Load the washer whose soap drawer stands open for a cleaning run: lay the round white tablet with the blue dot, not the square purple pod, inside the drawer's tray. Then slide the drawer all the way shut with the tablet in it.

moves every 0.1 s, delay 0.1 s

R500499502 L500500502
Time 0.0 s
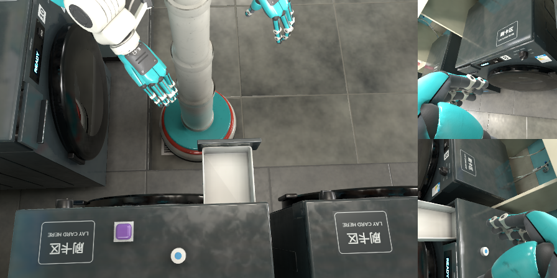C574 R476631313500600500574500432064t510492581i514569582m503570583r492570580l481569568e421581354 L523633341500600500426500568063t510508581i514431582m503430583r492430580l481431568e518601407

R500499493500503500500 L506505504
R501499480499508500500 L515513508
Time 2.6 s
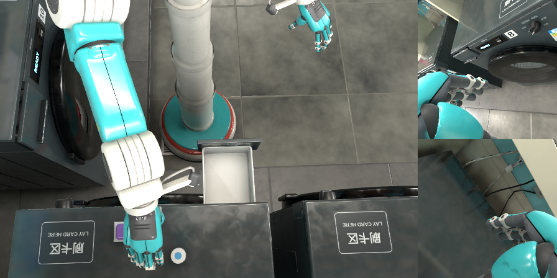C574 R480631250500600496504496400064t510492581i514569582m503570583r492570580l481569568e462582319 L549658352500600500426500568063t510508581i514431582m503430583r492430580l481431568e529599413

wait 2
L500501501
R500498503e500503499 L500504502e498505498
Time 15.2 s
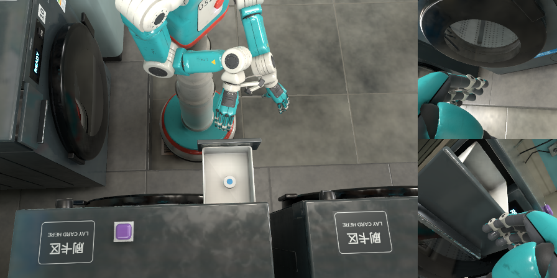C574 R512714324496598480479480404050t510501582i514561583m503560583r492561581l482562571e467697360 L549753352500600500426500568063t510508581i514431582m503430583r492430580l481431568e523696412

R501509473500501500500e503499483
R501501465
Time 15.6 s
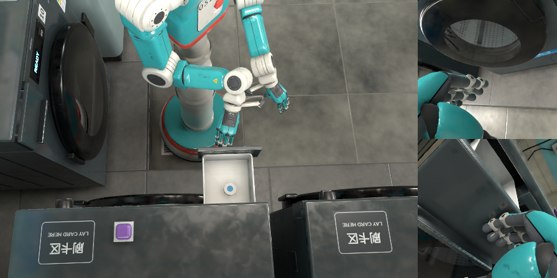C574 R512718311495598480478479405049t510501582i514561583m503558583r492561581l482562571e467696354 L549753352500600500426500568063t510508581i514431582m503430583r492430580l481431568e523696412

R501499450e507492467
R501499454m500503499
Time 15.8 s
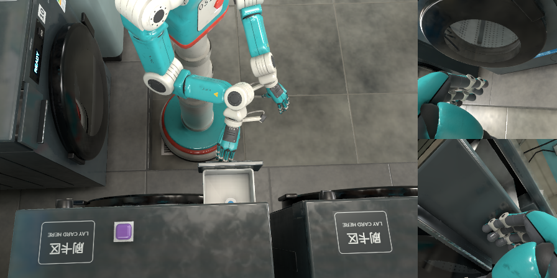C574 R513718301495598480478480405049t510501582i514561583m503558583r492561581l482562571e469696348 L549753352500600500426500568063t510508581i514431582m503430583r492430580l481431568e523696412

R500499461m500504499
R500499471
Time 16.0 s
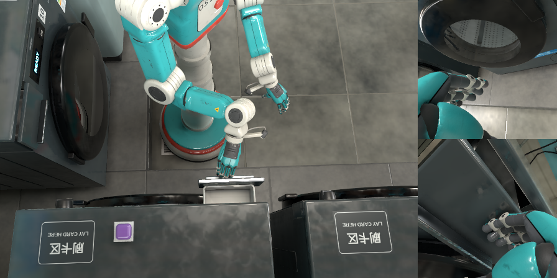C574 R513718289495598480478480405049t510501582i514561583m503559583r492561581l482562571e471693339 L549753352500600500426500568063t510508581i514431582m503430583r492430580l481431568e523696412

R500499480
R499499489
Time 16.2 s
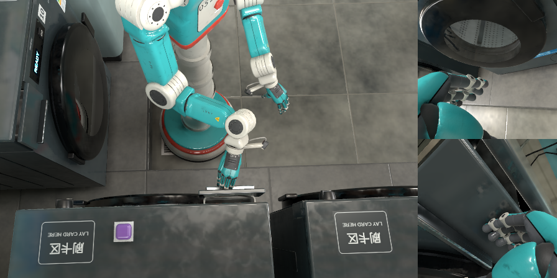C574 R513718286496598480478480405049t510501582i514561583m502559583r492561581l482562571e472692338 L549753352500600500426500568063t510508581i514431582m503430583r492430580l481431568e523696412

Rm500504500
hold
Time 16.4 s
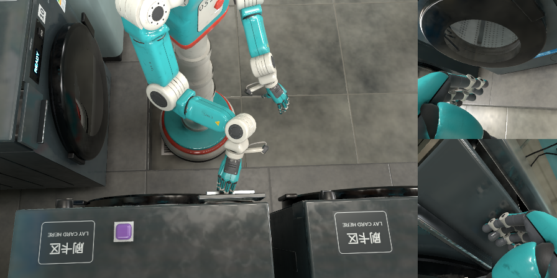C574 R513718284496598480478480405049t510501582i514561583m503559583r492561581l482562571e473691336 L549753352500600500426500568063t510508581i514431582m503430583r492430580l481431568e523696412

R500499501
Rm500504499
R500499498
R499499496
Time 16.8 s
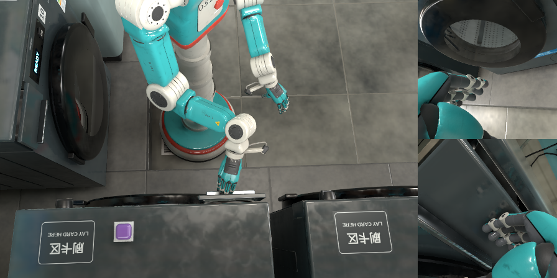C574 R513718284496598480478480405050t510501582i514561583m502560583r492561581l482562571e473691336 L549753352500600500426500568063t510508581i514431582m503430583r492430580l481431568e523696412

R499499495m501504500
R500499495
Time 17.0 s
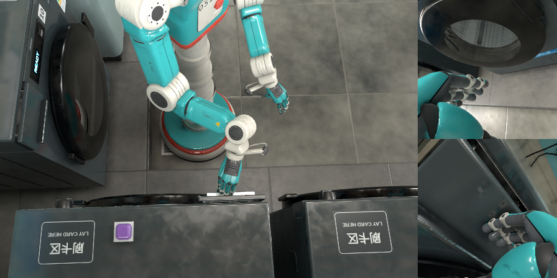C574 R513718282496598480478480405050t510501582i514561583m502560582r492561581l482562571e473691335 L549753352500600500426500568063t510508581i514431582m503430583r492430580l481431568e523696412

R500499495
R500499495
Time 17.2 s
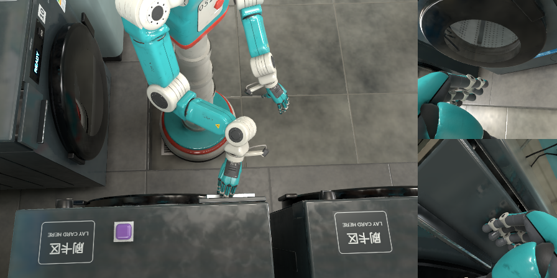C574 R513718281496598480478480405050t510501582i514561583m502560583r492561581l482562571e474690335 L549753352500600500426500568063t510508581i514431582m503430583r492430580l481431568e523696412

R499500501
hold
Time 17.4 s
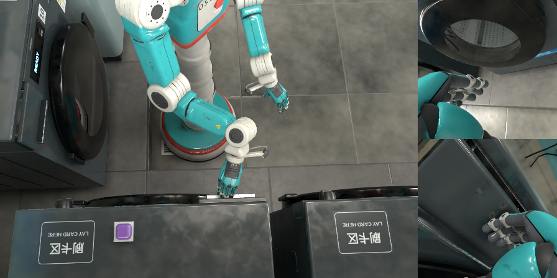C574 R514718281496598480478479405049t510501582i514560583m502558583r492561581l482562571e474690335 L549753352500600500426500568063t510508581i514431582m503430583r492430580l481431568e523696412

Rm502505499
hold
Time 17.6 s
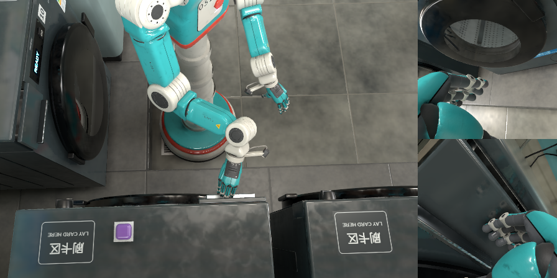C574 R514718281496598480478479405050t510501582i514561583m502560583r492561581l482562571e474690335 L549753352500600500426500568063t510508581i514431582m503430583r492430580l481431568e523696412

hold
hold
R499498508m501505500
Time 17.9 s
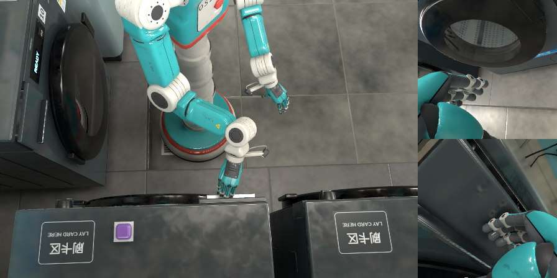C574 R513718281496598480478479405050t510501582i514561583m503560582r492561581l482562571e474691335 L549753352500600500426500568063t510508581i514431582m503430583r492430580l481431568e523696412

R499495516
R498489526m500500501
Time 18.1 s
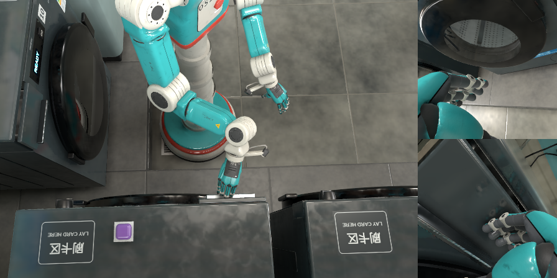C574 R513718282496598480478479405051t510501582i514561583m504563582r492561581l482562571e473691336 L549753352500600500426500568063t510508581i514431582m503430583r492430580l481431568e523696412

R497482533m499497501
R497476534m499496500
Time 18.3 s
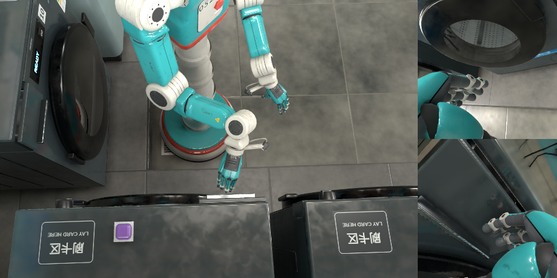C574 R513716287496598480478480405052t510501582i514561583m504565583r492561581l482562571e472692338 L549753352500600500426500568063t510508581i514431582m503430583r492430580l481431568e523696412

R498474530
R499478523
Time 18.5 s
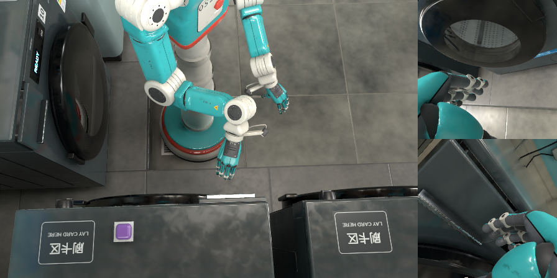C574 R513711294496598480478479405051t510501582i514561583m503562583r492561581l482562571e471693341 L549753352500600500426500568063t510508581i514431582m503430583r492430580l481431568e523696412

R499483515
R499490508
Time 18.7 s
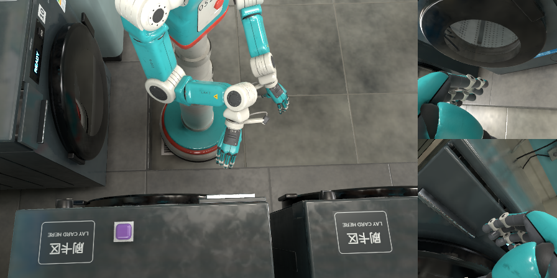C574 R513706300496598480478480405050t510501582i514561583m503561583r492561581l482562571e471694343 L549753352500600500426500568063t510508581i514431582m503430583r492430580l481431568e523696412

hold
hold
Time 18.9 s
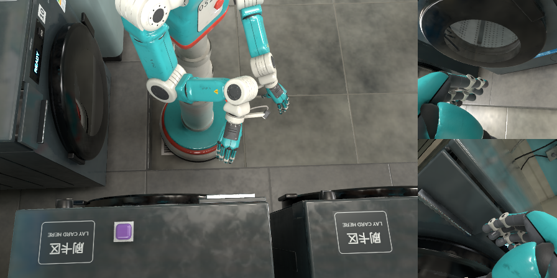C574 R512703301496598480478480405050t510501582i514561583m503561583r492561581l482562571e472694343 L549753352500600500426500568063t510508581i514431582m503430583r492430580l481431568e523696412

hold
hold
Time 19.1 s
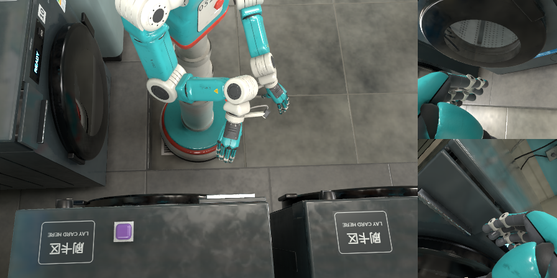C574 R512703301496598480478480405050t510501582i514561583m503561583r492561581l482562571e472694343 L549753352500600500426500568063t510508581i514431582m503430583r492430580l481431568e523696412

hold
hold
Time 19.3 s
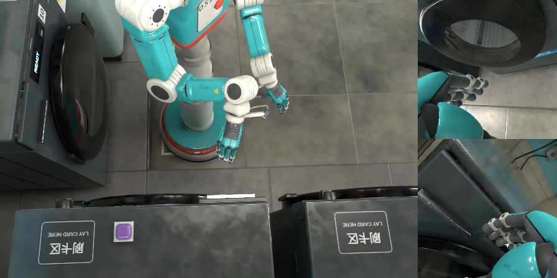C574 R512703301496598480478480405050t510501582i514561583m503561583r492561581l482562571e472694343 L549753352500600500426500568063t510508581i514431582m503430583r492430580l481431568e523696412

hold
hold
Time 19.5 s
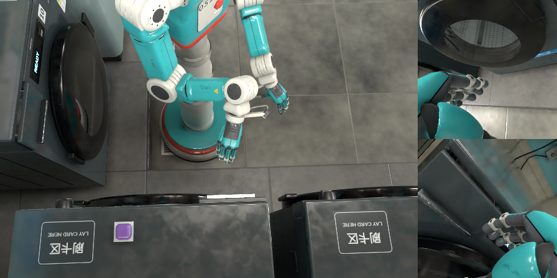C574 R512703301496598480478480405050t510501582i514561583m503561583r492561581l482562571e472694343 L549753352500600500426500568063t510508581i514431582m503430583r492430580l481431568e523696412

hold
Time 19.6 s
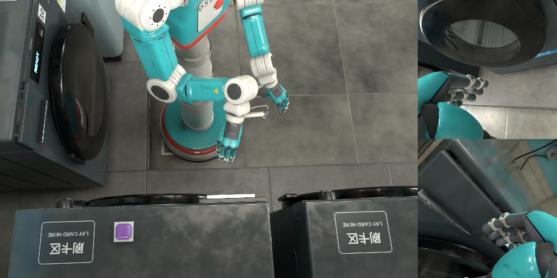C574 R512703301496598480478480405050t510501582i514561583m503561583r492561581l482562571e472694343 L549753352500600500426500568063t510508581i514431582m503430583r492430580l481431568e523696412

hold
hold
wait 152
done
